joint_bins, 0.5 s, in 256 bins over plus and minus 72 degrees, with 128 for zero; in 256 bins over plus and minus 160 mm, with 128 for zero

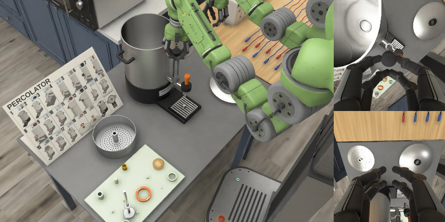R joints 23 -8 86 34 121 146 -66, 493 -370 270, 0 0 -100, -97 26 0, 12, tips 19 -14 146, 18 14 147, -18 14 147, -18 -14 146. L joints -29 16 76 23 64 -152 114, 525 -52 329, 1 0 -100, -93 -36 0, 28, tips 19 20 146, 18 -23 146, -18 -4 146, -18 6 145. Torso joints 821. Base. Camera 137 813 1256, 26 -53 -81, -89 -45 1

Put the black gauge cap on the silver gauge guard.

128 128 128 128 128 128 128 24 128 128 128 128 128 128 128 128 128 128 128 128 128 128 128 128 128 128 128 61 128 142 133 128 108 136 128 109 139 128 146 138 128 128 128 128
